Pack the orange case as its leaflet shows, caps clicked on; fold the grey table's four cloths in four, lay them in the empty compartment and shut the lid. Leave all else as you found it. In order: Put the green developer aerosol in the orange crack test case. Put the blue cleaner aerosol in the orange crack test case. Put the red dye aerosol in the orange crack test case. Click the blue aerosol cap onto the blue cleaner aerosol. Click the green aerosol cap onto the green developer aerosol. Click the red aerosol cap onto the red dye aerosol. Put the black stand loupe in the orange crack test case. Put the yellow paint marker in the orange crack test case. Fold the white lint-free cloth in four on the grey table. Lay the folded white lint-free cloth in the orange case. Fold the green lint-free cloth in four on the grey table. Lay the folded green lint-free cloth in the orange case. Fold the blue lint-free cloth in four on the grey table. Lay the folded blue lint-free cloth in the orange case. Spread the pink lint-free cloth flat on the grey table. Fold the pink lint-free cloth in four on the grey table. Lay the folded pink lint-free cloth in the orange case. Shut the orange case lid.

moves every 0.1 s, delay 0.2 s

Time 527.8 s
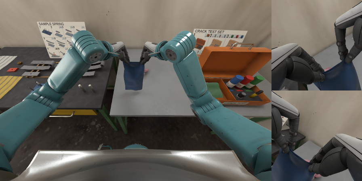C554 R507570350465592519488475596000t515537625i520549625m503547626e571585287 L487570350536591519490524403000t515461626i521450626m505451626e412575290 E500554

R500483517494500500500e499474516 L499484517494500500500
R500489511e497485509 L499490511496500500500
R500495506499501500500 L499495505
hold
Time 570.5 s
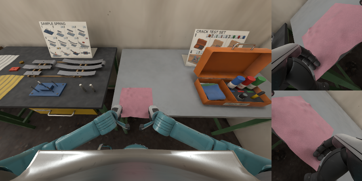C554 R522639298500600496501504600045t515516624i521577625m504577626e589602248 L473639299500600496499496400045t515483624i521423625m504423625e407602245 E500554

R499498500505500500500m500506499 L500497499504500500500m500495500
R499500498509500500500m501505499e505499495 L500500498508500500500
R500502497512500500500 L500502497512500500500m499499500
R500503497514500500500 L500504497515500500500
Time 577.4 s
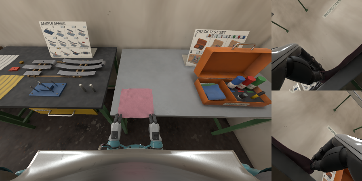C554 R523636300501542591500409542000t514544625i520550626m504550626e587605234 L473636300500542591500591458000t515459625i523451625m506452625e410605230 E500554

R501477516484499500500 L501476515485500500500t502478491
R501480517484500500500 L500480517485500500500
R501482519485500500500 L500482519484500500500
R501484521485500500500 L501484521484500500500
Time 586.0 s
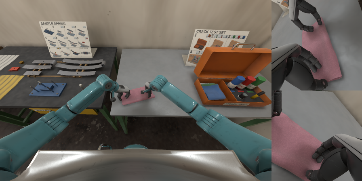C554 R521638343502599487483513598029t515524624i521569625m504569625e578593276 L477638333489599492421486440029t515476624i521431625m504431625e413593273 E500554

R497501509500487500500i500503501 L506501487500486501500
R497501509499486500500 L507501487499487500500
R496501508499486500500m500501501 L507502487499487500500
R495501507500486500500 L507502488500487500500
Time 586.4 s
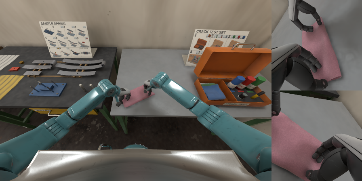C554 R521638347505599488464513592030t515524624i521569625m504569625e579590279 L479638328491599490435487425030t515476624i521430626m504431625e414596268 E500554

R494501507500486500500 L508502488500487501500
R494501507500486500500 L509502488499487501500
R494501506500486500500i501502501m500501500 L509502488499487500500
R493501505500487500500 L509502488500487500500i500500499
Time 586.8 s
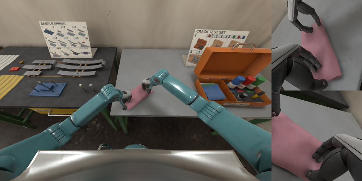C554 R519638350508599489446514583030t515524624i521569625m504569626e578587283 L483638323493599489450487414030t515476624i521430626m504431625e417600263 E500554

R492501504499487500500 L509502487500487501500
R491502504499486500500 L510501488499486501500
R491502503500486500500 L510501489499486500500
R491502502500486500500 L510501490500487500500i500499501
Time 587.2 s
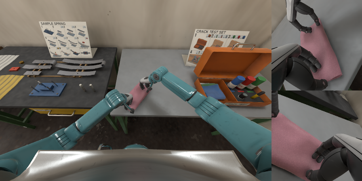C554 R516638353510599490431514571030t515524624i522569626m504570626e576585286 L486638317495599487468487406030t515476624i521431625m504431625e423604259 E500554

R490502501500486500500 L510501490500487501500
R490502501500486500500i500503500 L511501490500487501500
R489502499499486500500 L511501490500487500500
R489501498499486500500 L511502490499487500500i501500500
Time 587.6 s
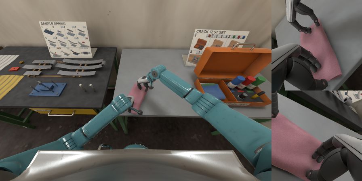C554 R512638354511599493418513556030t515524624i522569626m504570626e572582289 L491638313498599487487487402030t515476624i521430625m504431625e430606255 E500554

R488501498500486499500m500499500 L510502491499487500500
R488501497500486499500 L510502491500487501500e517501495
R488501496500487500500i499502500 L511501491500487501500e517501496
R488501495500488500500 L510501492500488500500
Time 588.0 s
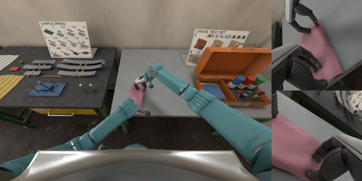C554 R508638353513599495408514538030t515524624i521570625m504569625e567580292 L495638309501599486507486401029t515476624i522431625m504431625e438608252 E500554

R491501494500491500500 L506501492499492500500
R494501493m500501500 L501501491
R496501491i501501501 L498501491
R497501490e507502498 L496502491500500500500i499499500
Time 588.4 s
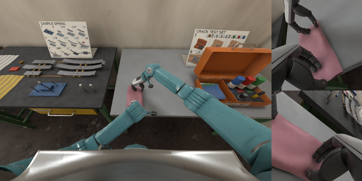C554 R503638351513599497404513524030t515524624i520570625m504569625e563579293 L499638306503599487521486403030t515476624i522431625m504431625e444608249 E500554

R498501491 L496502491
R498502492 L497501492i499499501
R498502493i501500500 L497501494
R499502495i500501500 L498502495
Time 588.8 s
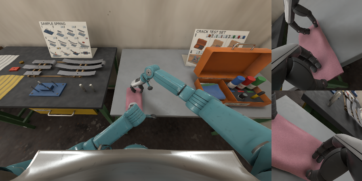C554 R502638347513599497404513524030t515524624i521570626m504570625e565580292 L497638302503599487521487403030t515476624i521431625m504431625e442609247 E500554

Ri500501500 L499502497
R500501499i500501500
hold
hold
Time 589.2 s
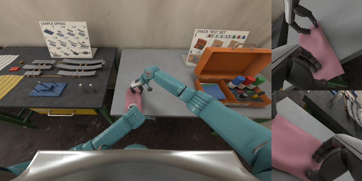C554 R501638346513599497404513524030t515524624i521569625m504569625e566581291 L497638300503599487521487403030t515476624i521431626m504431625e441609245 E500554

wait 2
Li501500499
R500497500t500494500i500508500m500506500 L499500500t500506500i501494499m500494500
R500490500t500488500i500515500m500512500 L498495500t500511500i501486499m500489500
R501485497500503500500t500488500i500515500m500512500 L496492500501502499500t500512500i500483499m500488500
R503486491500507502500i500507500 L493493499503504497500i500491500
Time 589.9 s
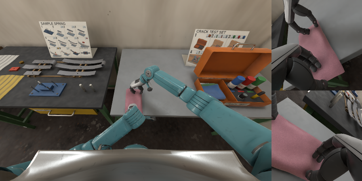C554 R501637345513599497404514523037t515521624i521574625m504573625e566581291 L497638300503599487521486403035t515478624i521428625m504428625e441609245 E500554

R506491485500512503500i499500500 L489496498504506496500i499499500
R507495480500516504500i500498500 L487497498505508495500
R507498478500518504500 L485498498506509494500
R507499477500518505500 L484498497506509493500
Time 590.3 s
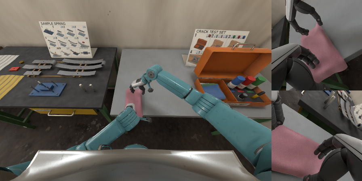C554 R503632341510599496407511536056t515512624i521583625m504582625e572582289 L493635300506599491514490402056t515488624i521416625m504418625e436610244 E500554

R507499477500518505500 L484498497506509493500
R508499476500518505500 L484499497506509494500
R508499476500518505500 L486500497507507495500
R507499476500518504500 L489501497508505496500
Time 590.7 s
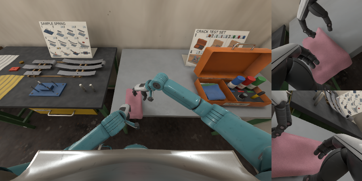C554 R506632331501600495419504559056t515511624i521583625m504583625e582588280 L487634299515599498500498400056t515488624i521417625m504418625e422608239 E500554

R507499477500518504500 L493502497509503497500e478492488
R508499477500518505500 L495503497511501498500
R508500476500518505500 L497504496512499499500
R508499476500518504500 L498504496512499500500
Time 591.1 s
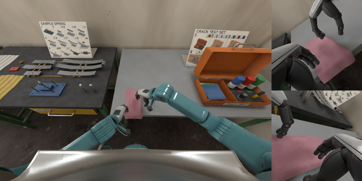C554 R509631321493600496438499578056t515511624i521583625m504583625e588594268 L483635298520597509494511401056t515488624i521417625m504418625e410605233 E500554

R507499476500518504500 L499504497513499500500
R507499477500518504500 L500505497513499500500
R507500477500518504500 L500506497512499500500
R506500477500518504500 L500505498512499499500
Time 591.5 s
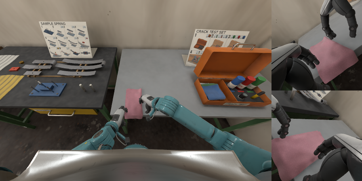C554 R512630311486599499461495592056t515511624i521583625m504583625e590600255 L482636298521594527495529404056t515488624i521417625m504418625e407603225 E500554

R504502479504515504500 L501505499513500499500
R501505483509510504500e503503467 L501505499513500499500e500498489
R498508486513505503500 L501506499512500499500
R496510489517502503500 L502506499512501499500
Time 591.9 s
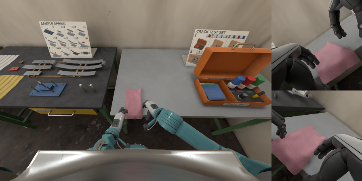C554 R514631303479598507484490598056t515511624i521583625m504583625e590604241 L483638297521587544496546411056t515488624i521417625m504418625e408603218 E500554

R494512491519500503500 L502506499512501499500
R494512491519500502500 L502506500513501499500
R494512492519500502500 L502506501513501499500
R494512494519500503500 L502505501512501499500
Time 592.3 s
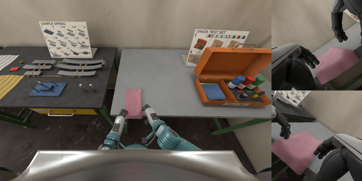C554 R512635299475592531488466593056t515511624i521583625m504583625e591603227 L483640298523578558496561421056t515488624i521417625m504418625e408602215 E500554

R494511496519500503500e490500478 L502505502512502499500
R496510499519499502500 L502505502512503499500
R496510501519498501500 L501505502512504500500
R497509503518498501500 L501505503511504500500
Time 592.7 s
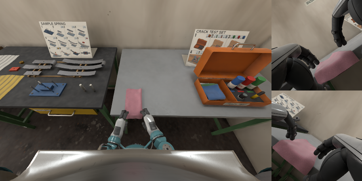C554 R509639298472579554490441580056t515511624i521583625m504583625e587603215 L484642299525566571495574433056t515488624i521417625m504418625e410603217 E500554

R496508504519498502500 L501505504511504500500
R496508505519498502500 L502505504511505499500
R496508505518497502500 L502505504511505499500
R496507505517497502500 L501504504511504500500
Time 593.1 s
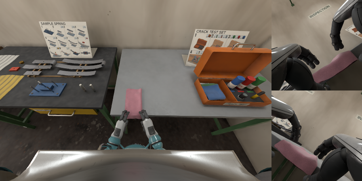C554 R508643299469561573489422561056t515511624i521583625m504583625e585604217 L485644300530553579492584447056t515488624i521417625m504418625e410604222 E500554

R497506505514498502500 L501504504509503500500
R498505504511499501500 L501503503507502500500
R499503502507499500500 L500502502504501500500
R499501501
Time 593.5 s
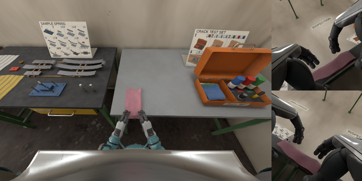C554 R506645302465542584490410541056t515511624i521583625m504583625e582607226 L486645302535541584490591460056t515488624i521417625m504418625e412606229 E500554

hold
R500500500500500500500
hold
R500501501t500498500i500502500m500502500 Lt500502500i500498500m500498500
R500502503 L501501502t500503500m500497500
R500502505 L502502504
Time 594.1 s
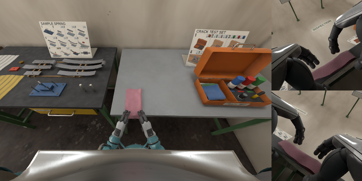C554 R506645302464538585489408537056t515511624i521583625m504583625e580608229 L486645302535539585489592463056t515488624i521417625m504418625e413606230 E500554

R500501507 L502500505
R500499507 L501497505
R500496504 L500495504
R500494501t500502500i500498500m500498500 L499495502t500497500i500502500m500503500
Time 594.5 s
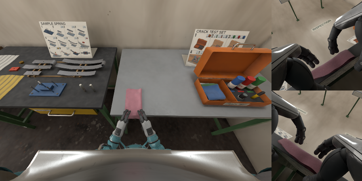C554 R506646304464539585489408537060t515510624i521584625m504584625e579608230 L486645303535539585489592463061t515491624i521416625m504415625e414606231 E500554

R500494498t500506500i500497500 L499495499t501494500i500504500m500501500
R500495496t500503500i500498500m500498500 L500495498t500497500i500503500m500502500
R501496495t500503500i500499500 L500496497
R501496496t500508500i500495500m500497500 L500496497t500494500i500504500m500503500
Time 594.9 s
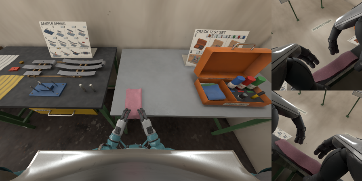C554 R506644305464539585489408537057t515511624i521583625m504583625e580608230 L486643304535539585489592463057t515489624i521417625m504417625e413606231 E500554

R500496496t501514499i499491499m500495499 L500496496t500498500i500502500m500502500
R500496495t501514498i499490499m500494499 L500496496t500496500i500505500m500505500
R500495495t500498500i500498500m500496500 L500496496t500496500i500504500m500505500
R501495495i501498501m500496501 L499496496i500504500m500505500
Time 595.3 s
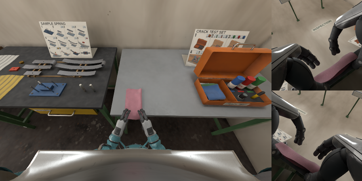C554 R506642303464539585489408537045t515519624i521578625m504580625e581607229 L486642303535539585489592462049t515484624i521421625m504419625e411605230 E500554

R501496495m500496500 L499496496t500497500i500504500m500505500
R500496495i500495500m500495500 L500496496t500497500i500504500m500505500
R500496496m500495500 L500497496t500497500m500505500
R500497496t500504500m500499500 L500497496t500496500i500504500m500505500
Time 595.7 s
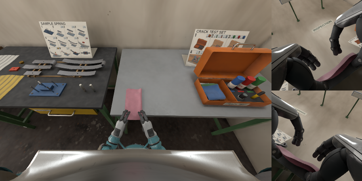C554 R506640301464539585489408537041t515518624i521573626m504574625e583607227 L486640301535539585489592462041t515481624i521425625m504425625e410605228 E500554

R500498497t501511499i500495499m500499499 L500498496t500496500m500505500
R500498497t500505500i500495500m500496500 L499498497t500496500i500503500m500505500
R501499497t500507500 L499499498t500496500i500503500m500505500
Rt499505501i500497501m500494501 L500499498t500496500i500503500m500505500
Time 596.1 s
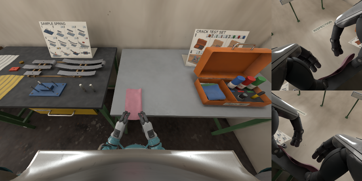C554 R506639299464539585489408537033t515521624i521568625m504571625e584606226 L486639300535539585489592462031t515477624i521430625m504431625e409605227 E500554

R500500498t500508500i500496500m500495500 L500500498t500496500i500503500m500505500
Rt500504500i500494500m500495500 L500501498t500496500i500503500m500505500
R500501498t500504500i500494500m500495500 L500502498t500496500i500503500m500505500
R500502499t500503500i500494500m500495500 L500502499t499496500i500503500m500505500
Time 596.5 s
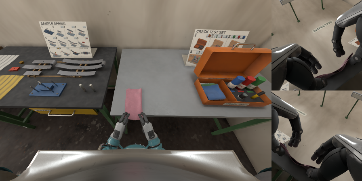C554 R506638298464539585489408537020t515529624i521563626m504565625e584606225 L486638299535539585489592463022t516472624i521434625m504437625e409604227 E500554

R500503499t500504500i500494500m500495500 L499502499t499496500i501503500m500505500
R500503499t500504500i500494500m500495500 L499503499t500496500i501503500m500505500
R501503499t500504500i500494500m500495500 L500503499t500495500i500503500m500505500
R501503499t500504500i500493499m500495500 L500503499t500495500i500503500m500505500
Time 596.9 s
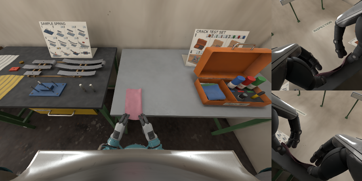C554 R506639298464539585489408537009t515533624i521556626m504558625e584606225 L486639298535539585489592463012t515468624i521437625m504443625e409604227 E500554

Rt500505500i500494498m500494500 Lt500495500i500504501m500505500
Rt500505500m500494500 Lt500495500m500505500
Rm500494500 Lt500495500i500505500m500504500
Rt501511497i499494498m500497498 Lt500493499i500507499
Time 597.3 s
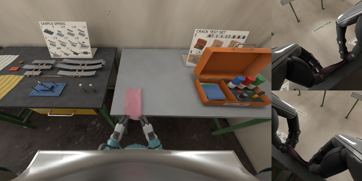C554 R507640297464539585489408537000t515536625i521549625m504552626e584606225 L485640298535539585489592463002t515462625i521441625m504449626e409605227 E500554

Rt502519494i498490496m500495497 Lt500492499i500507499
Rt502526490i498486493m501493495 Lt500496499i500507499
Rm501493496 Li499507499
Ri499485493 Li499507498
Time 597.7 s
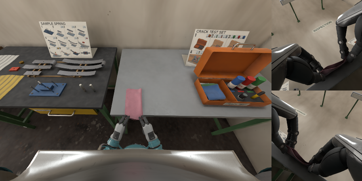C554 R507640297464539585489408537000t515536625i521548625m504549625e584606225 L486640298535539585489592463000t515462626i522445626m504450627e409605227 E500554

Lt501486496m500506497
Rt503523491 Lt502478493i499510496m501508496
Lt503473490i498513494m501510494
hold
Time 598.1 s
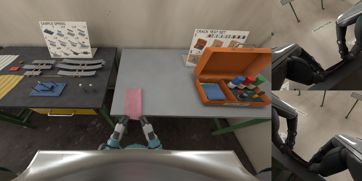C554 R507640297464539585489408537000t515538625i521549625m505549625e584606225 L485640298535539585489592463000t515463626i521449626m504450627e409605227 E500554

hold
Li500514494
hold
hold
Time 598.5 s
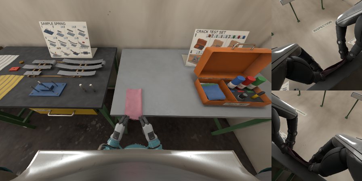C554 R507640297464539585489408537000t515538625i522549625m505549625e584606225 L486640297535539585489592462000t515462626i519448626m504451626e409605226 E500554

hold
Lm501508496
hold
hold
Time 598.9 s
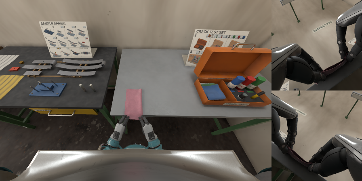C554 R507640297464539585489408537000t515538625i522549625m505549625e584606225 L485640298535539585489592463000t516462626i519449625m504452625e409605227 E500554

R500499500 L500499500
R500494503498500500500 L500494502498500500500
R500488506495500500500 L500488505496500500500
R500482509493500500500 L500481509493500500500
R501476512491500500500e508496489 L500476512491500500500
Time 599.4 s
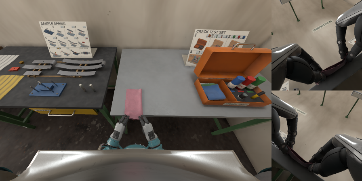C554 R507639298464540584489409539000t515538625i522549625m505549625e584606225 L486639298535540584489591461000t516462626i519449625m505452626e409604226 E500554

R501472514490500500500 L500472514490500500500
R501470516490500500500 L500470516490500500500
R500470517490500500500 L500470516489500500500
R500470518489500500500 L500469517489500500500
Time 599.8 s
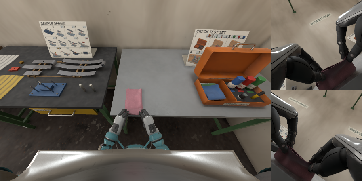C554 R507629303465551578489415551000t515538625i522549625m505549625e588604221 L486629303535551578489585449000t517462626i519449625m505452626e404602224 E500554

R500470518489500500500e491503498 L500469518489500500500
R501469519490500501500e498503514 L500470519490500500500
R501470519490500500500e504503529 L500471520490500500500
R500472519489500500500e505502538 L500471519490500500500
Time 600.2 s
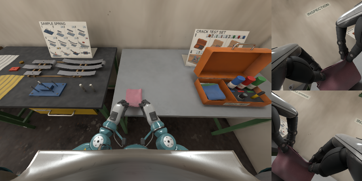C554 R507616310464563569490424564000t515538625i522549625m505549625e585604218 L486616310535563569489576436000t517461626i519449626m505452626e403601223 E500554

R499473519489500500500e503500543 L501472518489500500500
R500472518489500500500 L500472518489500500500
R500472518489500500500 L500472519489500500500
R500471519489500500500 L501472519489500500500
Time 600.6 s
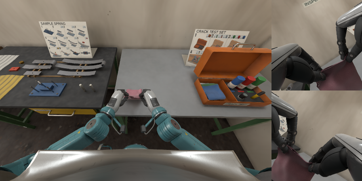C554 R507604318464573559490434575000t515538625i522549625m505548625e587605232 L486604318535573559490565425000t517461626i519448626m505452626e402601236 E500554

R500472520489500500500 L500471520489500500500e506490545
R500472520490500500500 L500472519489500500500e507487545
R500472519490499500500 L500472519490500500500
R500472520490500500500 L501472520490500500500
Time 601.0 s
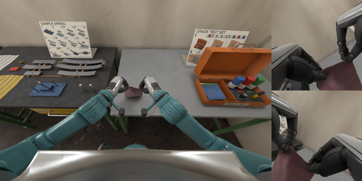C554 R507593326464581547490447584000t515538625i522549625m505548625e583604250 L486593326535581547490553416000t517461626i519448626m505452626e404598254 E500554

R500472521490500500500 L500473521490500500500
R500472521490500500500 L500473521490500500500
R500472521490500500500e486477540 L500472521490500500500
R500472521490500500500 L500472521490500500500
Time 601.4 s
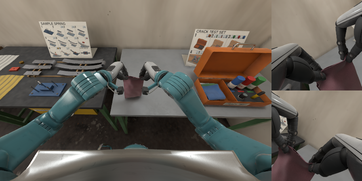C554 R507581334464587534490460591000t515538625i522549625m505548625e577599268 L486581334535587534490540409000t518461626i519448626m505452626e409592271 E500554

R501473521490500500500e489471535 L500473521490500500500
R500473520490500500500e497465534 L500473521490500500500
R500474519491500500500e503462531 L500474519491500500500
R501477518492500500500e503465526 L501476518492500500500
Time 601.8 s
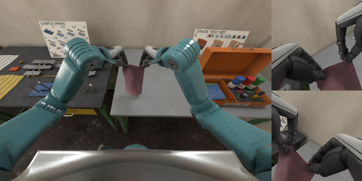C554 R507570342464591521489474596000t515538625i522549625m505548625e571588284 L486570342535591521489526404000t518460626i519448626m505452626e415583285 E500554

R501481515493500500500e500473518 L500481514494500500500
R500486511495500500500e501479513 L500486510496500500500
R500492505e502488507 L500493505
Re502496502
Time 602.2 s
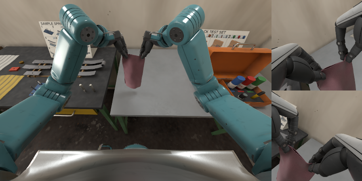C554 R507561349465593510489485598000t515538625i522549625m505548625e571574295 L486561348535593511489515402000t518460626i519448626m505452626e420573294 E500554

hold
L500500500500500499500
hold
hold
